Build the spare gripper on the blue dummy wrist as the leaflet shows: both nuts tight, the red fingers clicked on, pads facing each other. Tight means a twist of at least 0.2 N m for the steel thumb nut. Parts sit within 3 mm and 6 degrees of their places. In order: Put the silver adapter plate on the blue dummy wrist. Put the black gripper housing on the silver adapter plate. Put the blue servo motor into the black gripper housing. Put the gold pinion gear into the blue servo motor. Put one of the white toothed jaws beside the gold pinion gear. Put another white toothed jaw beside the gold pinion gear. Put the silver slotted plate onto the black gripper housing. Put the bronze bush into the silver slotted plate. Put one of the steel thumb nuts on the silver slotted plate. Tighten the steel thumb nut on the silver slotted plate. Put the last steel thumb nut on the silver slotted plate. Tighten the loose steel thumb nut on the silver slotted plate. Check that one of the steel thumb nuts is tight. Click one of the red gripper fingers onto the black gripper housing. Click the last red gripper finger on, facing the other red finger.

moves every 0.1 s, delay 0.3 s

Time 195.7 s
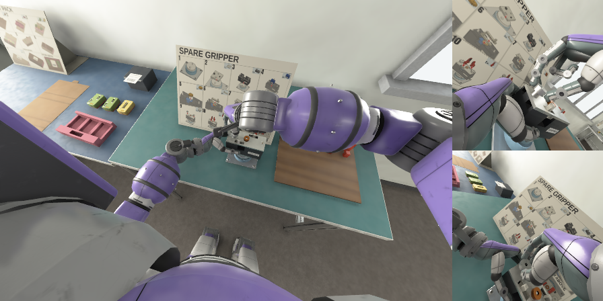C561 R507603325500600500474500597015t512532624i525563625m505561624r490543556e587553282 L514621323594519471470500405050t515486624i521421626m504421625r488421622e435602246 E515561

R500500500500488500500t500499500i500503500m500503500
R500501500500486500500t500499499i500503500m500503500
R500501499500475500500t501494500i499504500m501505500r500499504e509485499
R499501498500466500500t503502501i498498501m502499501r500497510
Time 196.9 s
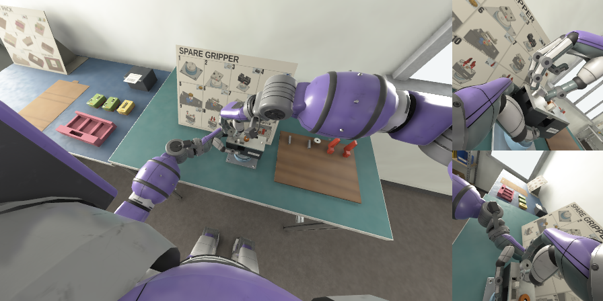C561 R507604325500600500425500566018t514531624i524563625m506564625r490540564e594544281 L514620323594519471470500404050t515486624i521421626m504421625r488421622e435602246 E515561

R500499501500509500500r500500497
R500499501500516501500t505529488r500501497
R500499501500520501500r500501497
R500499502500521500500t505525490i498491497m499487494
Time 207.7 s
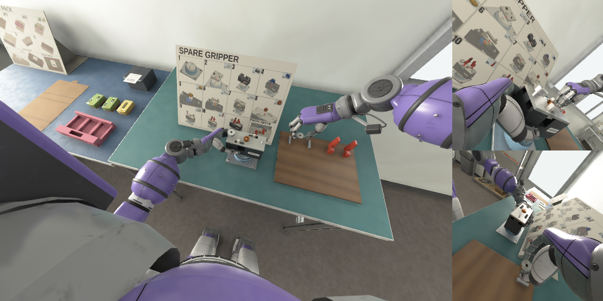C561 R567610326498600499403498525018t515530624i524562625m506563625r490543556e615537259 L514620322594519471471500404050t515486624i522421626m504421625r488421622e435602245 E515561

R473488493499469500500t501503499i500499499m500499500r500499503e479498526
R473490493499469500500r500499503e477498526
R472488494499470500500r500499503e475496526
R473489493499471500500t500505499i499497500m500498499e473496524
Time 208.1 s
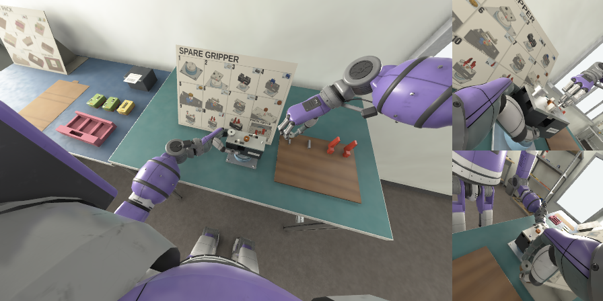C561 R556605323498600498402497481019t514529624i524562625m506564625r490543557e608537269 L514621323594519471471500404050t515486624i522421626m504421625r488421622e435602246 E515561

R473491493499470500500t501506499m500497499e471496524
R473491493499470500500i499496499r500500499
R474496493499476500500t501505499i500497499
R478498495500485500500t500504499m500498499
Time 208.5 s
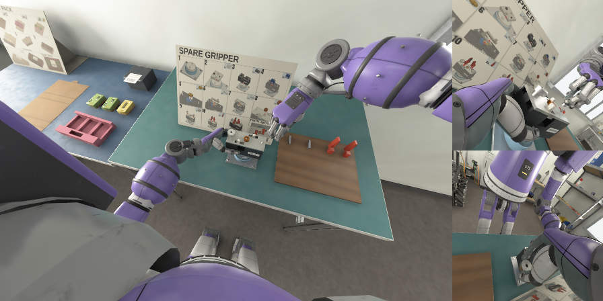C561 R544600320499600496419497441019t515529624i524563625m506564625r490541560e598536279 L514620323594519471471500404050t515486624i521421626m505421625r488421622e435602245 E515561

R487501497500492500500t500503499i500498499m500499499
R495501499t500502500i500499500r500500501
R499500500m500499500r500500502
Rt501506499i499498500m500498500
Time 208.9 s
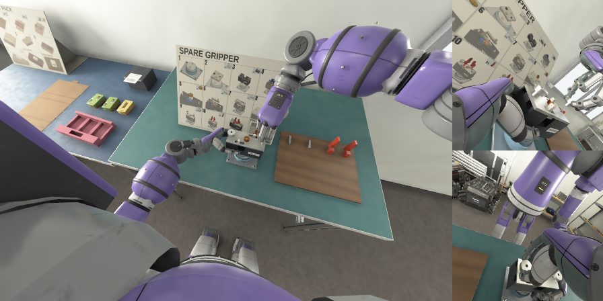C561 R534598317500600495444496417019t515529624i524562625m506564625r490541559e588535287 L514620323594519471471500404050t515486624i521421626m505421625r488421622e435602245 E515561

Rt501504499i499498499
R500502499501500499500t501503499m500499499
R499504498503500497500t501502499
R499504498i500499500m500499500r500499501
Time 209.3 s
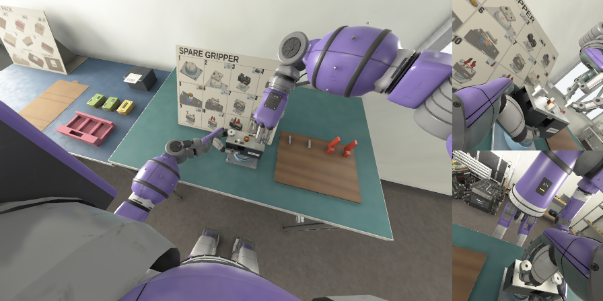C561 R533598317500600495446496416020t515529625i524563626m506564625r490541561e587535287 L514620323594519471471500404050t515486624i521421626m505421625r488421622e435602245 E515561

R500503499t500505499i500498500m500498500
R500504500t501509498i499496499m500496499r500500499
R500504500r500500497
R500504500t500507499
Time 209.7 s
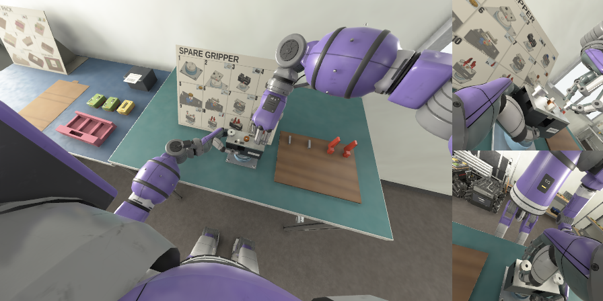C561 R532599317503600498446500416020t515528624i524563625m506564625r490541561e587535287 L514620323594519471471500404050t515486624i521421626m505421625r488421622e435602245 E515561

R500503500t500505499i500496499m500497499r500501498
R500503501i500497499
R500503501t501504499m500498499r500501500
R500502500t501503499i500498499r500500501
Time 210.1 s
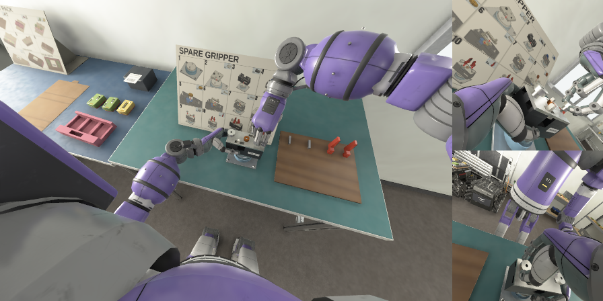C561 R532601316503600498446500416018t515529624i523563625m506564625r490541559e587536287 L514620323594519471471500404050t515486624i521421626m505421625r488421622e435602245 E515561

Rt500502500i500499500m500499500r500499502
Rt500503500r500499503
Rt501506499i499498500m500498500
Rt501504499m500499499r500500501
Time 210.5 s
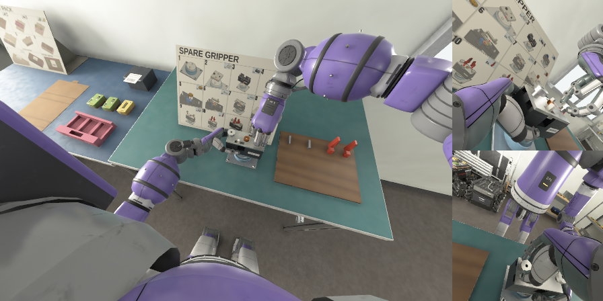C561 R532602317503600498446500416019t515528624i524562625m506563625r490542559e587537287 L514620323594519471471500404050t515486624i521421626m505421625r488421622e435602245 E515561

R500501500501502501500t500503499
R500501500502507503500i500499499
R501501500502523503500t500502499m500499500r500500501e522498486
R501501501501542501500t501503499
R501500501501552500500t501506499i500498500m500498500
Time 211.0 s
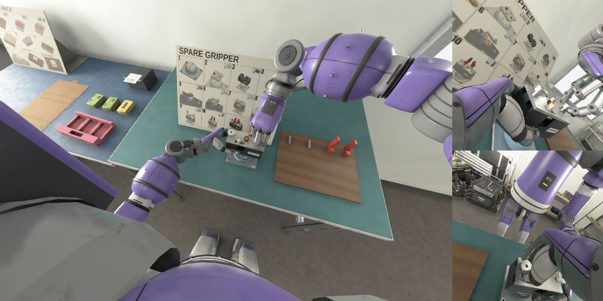C561 R532602317502600498445500416019t515528625i523562626m506564625r490541562e587537287 L514620323594519471471500404050t515486624i521421626m505421625r488421622e435602245 E515561

R500500500500555501500t502508499i499496500m500496499r500500499e538493469
R500499500500554501500t502510498i499494499m500495498r500500497
R500500500500549501500t502508498i499495498m500496498e524481477
R500500501501544500500t502505499i499496499m500497499r500500497
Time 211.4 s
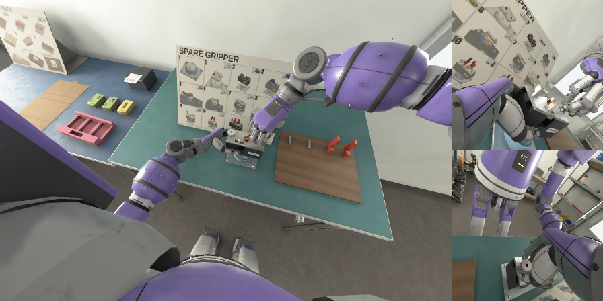C561 R532603317501600500412501453019t514529624i524563625m506564625r490541563e599536279 L514621323594519471471500404050t515486624i521421626m505421625r488421622e435602246 E515561

R501499501501539501500t502504499i499497499m500498499r500501498e508474491
R500499499500535501500t501503500m500499500r500501500e506485492
R500500499499532501500t500502500i499497500r500500502e507508489
R499500499500536501500i500498500r500499503e509533485
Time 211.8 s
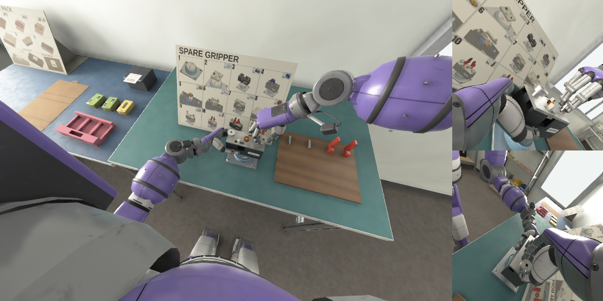C561 R532602317501600500402501522018t515530624i524562625m506563625r490541559e609529269 L514620323594519471471500404050t515486624i521421626m505421625r488421622e435602245 E515561

R500501500500541500500t501502499r500499503e505546486
R501500501500546500500i500499499
R501500502500552499500m500498499r500500502
R501500502501555499500t500501500
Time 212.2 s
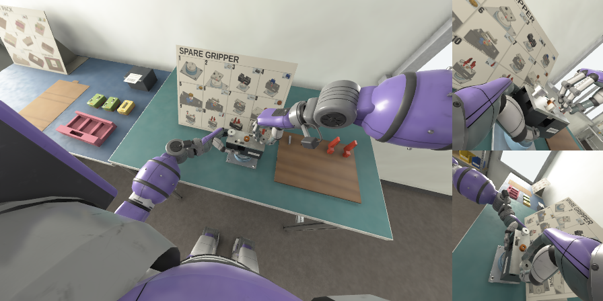C561 R532603316500600499425501566020t514529625i524562626m506564626r490541560e612531265 L514621323594519471471500404050t515486624i521422626m505421625r488421622e435602246 E515561

R501500501501556500500t500502500m500497499e468525529
R500500500500557500500t501502500m500499500e460520534
R500500500500557499500t501501500i500499500m500501500e455519534
R500500500500550498500t501500499i500501500m500502500r500500499e458515527
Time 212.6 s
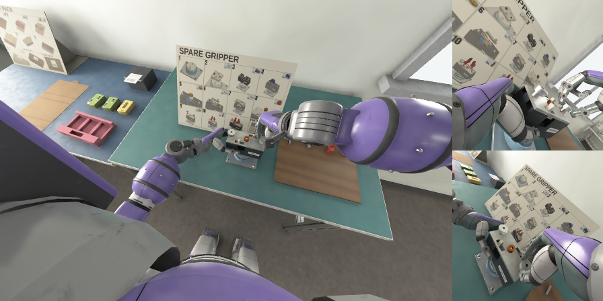C561 R532603317500600499486501599020t514528624i524563625m506564625r490541563e607546267 L514621323594519471471500404050t515486624i521421626m505421625r488421622e435602246 E515561

R500501500499532498500t501499500i500502500m500502500
R500500499499507499500t500498500i500503500m500503500
R500501499499478499500t500497500i500503500m500503500
R501500500500457499500t500499500i500503500r500500501e535478483
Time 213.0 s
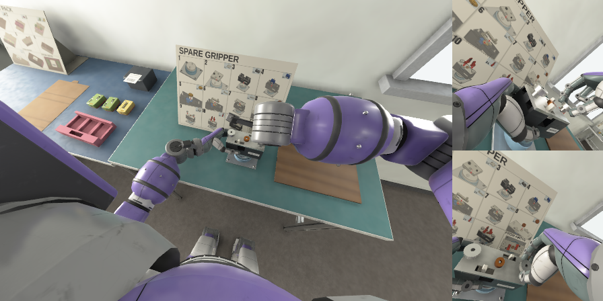C561 R532602317499600501559500580021t514528625i524563626m506565625r490541563e592553279 L514620323594519471471500404050t515486624i521421626m505421625r488421622e435602245 E515561

R501500500500449500500r500500502
R501500500500447500500r500500503
R500500499500447500500e535475471
R500500499500447500500
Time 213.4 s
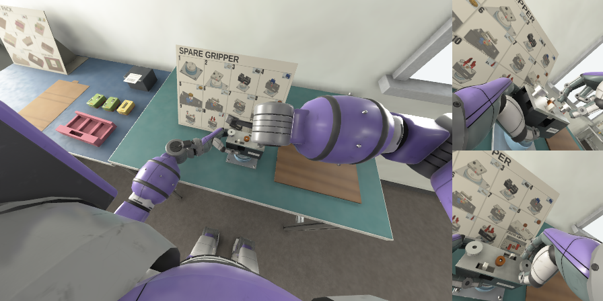C561 R532602317500600500542500591027t515525624i524567625m506568625r490541563e596550277 L514620323594519471471500404050t515486624i521421626m505421625r488421622e435602245 E515561

R501500499499448501500
R501500500499452501500
R500498502500458501500e503471501
R500499502500463501500
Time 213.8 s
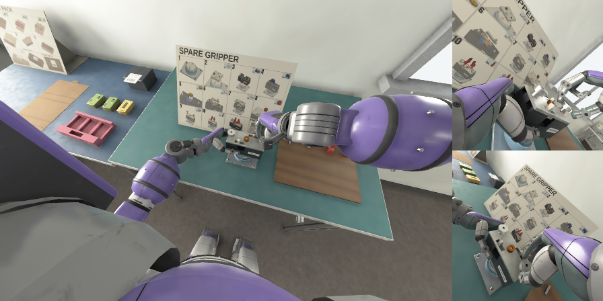C561 R532602317501600500468500595027t515526624i524568625m506568625r490541565e609540266 L514620323594519471471500404050t515486624i521421626m505421625r488421622e435602246 E515561

R500499502500466501500
R501500502500467501500
R500500501500466501500e494519506
R500500500500463500500
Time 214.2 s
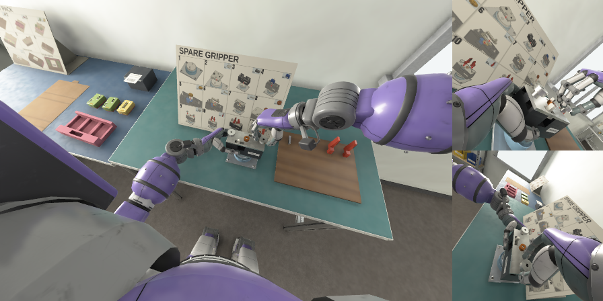C561 R532603316501600500419501558027t515526624i524568625m506568625r490541565e611529266 L514621323594519471471500404050t515486624i521421626m505421625r488421622e435602246 E515561

R500500500500457500500
R499499501500451500500
R499500501500448500500
R499501500500447500500t500504500i500496500m500496500
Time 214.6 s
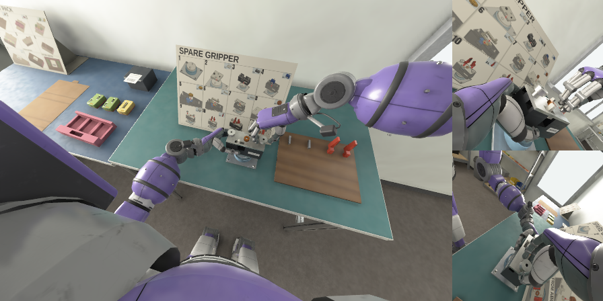C561 R533603317500600500401500513027t515526624i524568625m506568625r490541565e609534269 L514621323594519471471500404050t515486624i521421626m505421625r488421622e435602246 E515561

R500501500500448499500t501505499i499498499m500498499e462501530
R500500501500452499500t501514496i499493498m500493497r500500498
R500500501500468499500t502523492i498490497m499490496r500500497
R500500500500485499500t502526490i498488496m499489495r500500497
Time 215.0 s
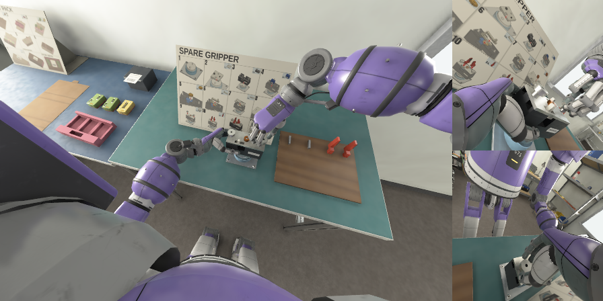C561 R532602317499600500417499444026t515526624i524567625m506568625r490541565e597539279 L514621323594519471471500404050t515486624i521421626m505421625r488421622e435602246 E515561

R500500500501497498500t501526490i498488496m499489496r500500497 Lt501463490i500521496m499511497
R500501500501508498500r500500497
R499501500500529499500t501524491m500490496e521499487
R500501500500548500500t500522492i499490497m501492497r500501497
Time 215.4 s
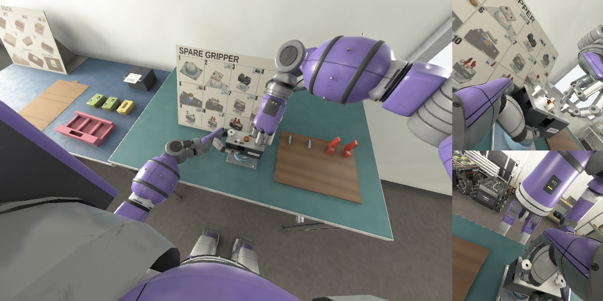C561 R533602317499600499453499412017t517531623i523563624m506564624r490541563e587539287 L514620322594519471470500404050t515486624i521422626m505421625r488421622e435602245 E515561

R500500500500556500500t501520494i499491498m501494498e541498469
R500500501500557500500t500511497i499496499m500497499r500501497
R500500501500557501500t501512497i499496499m500496499e535490467
R500501501501554501500t501511497m500496499r500501498e527481474
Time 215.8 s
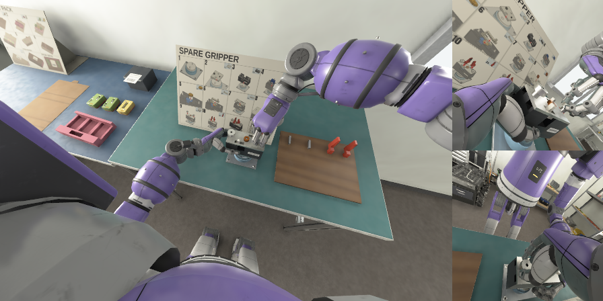C561 R532602317500600500424500435016t516531624i523563624m506563624r490541559e594539282 L514621323594519471470500404050t516486624i522422626m504421625r488421622e435602245 E515561

R500500501501548501500t501510497i499496499m500497499
R500500500500540501500
R499500500500535501500e507497490
R499501500500538501500t502510497m500496498e507519487
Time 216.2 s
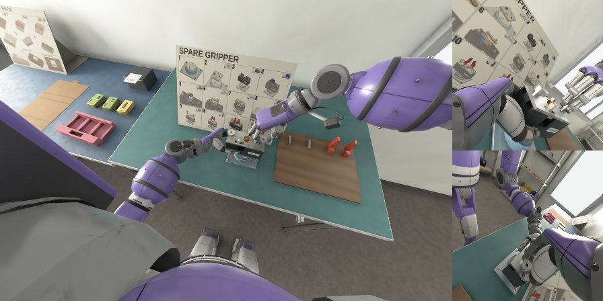C561 R533602317501600500400501509018t515531624i524563625m506564624r490542556e608534269 L514620323594519471471500404050t516486624i522421626m504421625r488421621e435602246 E515561

R499501500500541501500e504540485
R500501501500544500500t503513497i499494499m500494499e498545490
R501500502500549500500t503514496i499494498
R500500502500555500500i499493498m500493498
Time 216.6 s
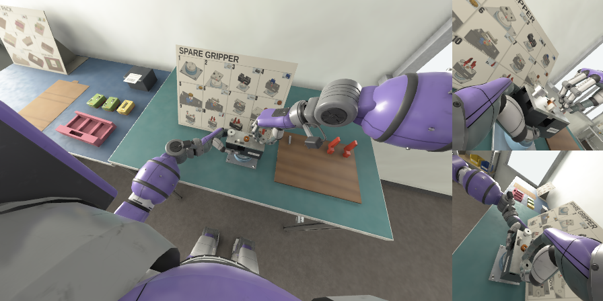C561 R532602316500600500420500560018t514531624i523563625m506564624r490543556e612533264 L514621322594519471471500404050t516486624i522422626m504421625r488421621e435602245 E515561

R500500502500558499500t503512497m500494498
R500500501500559499500t502509498i499496499m500496499e460522533
R500500501500558499500t500503500i500499500m500499500
R501500501500555499500t500500499i500501500m500501500e454515531
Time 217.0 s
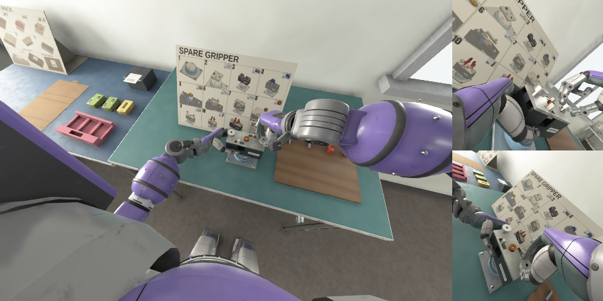C561 R532602316499600499478500597017t515531624i523563625m506564625r490543556e609549264 L514621323594519471471500404050t516486624i522421626m504421625r488421621e435602245 E515561

R500501500499538499500t500500499i500502500m500502500e468505523
R500501500499519498500t501499500i500503500m500502500e484494516
R501500500499507498500t501499500m500502500
Rt501499500
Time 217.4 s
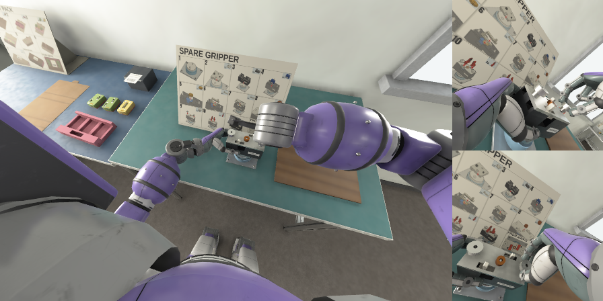C561 R532602317498600501556500583020t514529624i524563625m506565625r490543556e592558276 L514621323594519471471500404050t516486624i522421626m504421625r488421621e435602245 E515561

hold
hold
R500500500500479500500e518478498
R500501500500458500500
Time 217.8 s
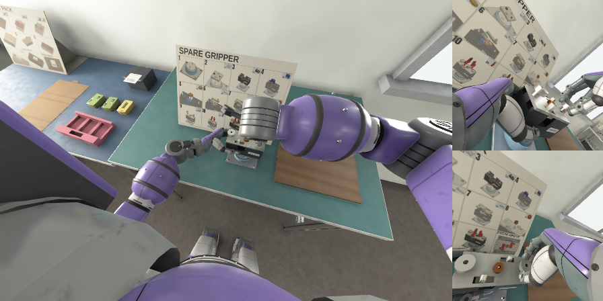C561 R532602317500600500570500572024t515527624i524566625m506567625r490543556e588557280 L514621323594519471471500404050t516486624i522421626m504421625r488421621e435602245 E515561

R502500499500448500500t500499500i500501500r500499503
R501500499499448500500
R500500500500447500500
R500500500500446501500r500499504e531476471
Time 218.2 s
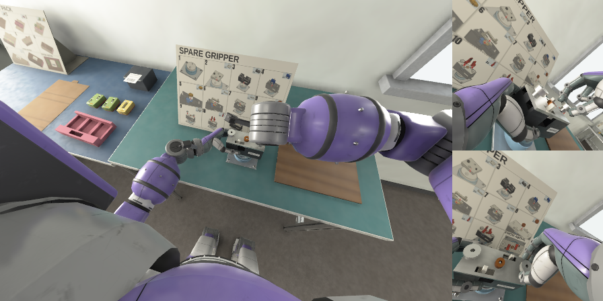C561 R532602317500600500546500589025t515527624i524566625m506567625r490543556e595550278 L514620322594519471471500404050t516486624i522422626m504421625r488421621e435602245 E515561

R501500499500448501500m500501500r500499505
R501499500500450501500r500499505
R500499500500455501500r500499504
R500499501500462501500i500501500
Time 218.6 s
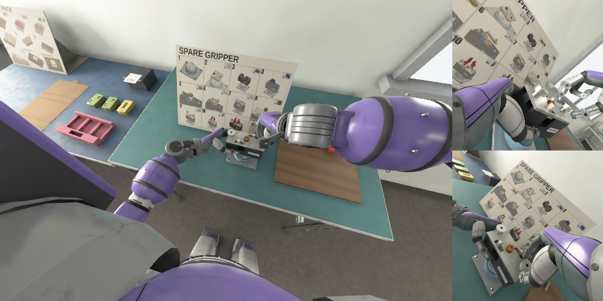C561 R532603316501600500473501596026t515526624i524567625m506567625r490542559e609541267 L514620323594519471471500404050t516486624i522421626m504421625r488421621e435602245 E515561

R501499502500465501500
R501500502500466501500r500500501 Lt499463490m501511498
R500500502500466501500e494511508
R499500501500465500500e492524508
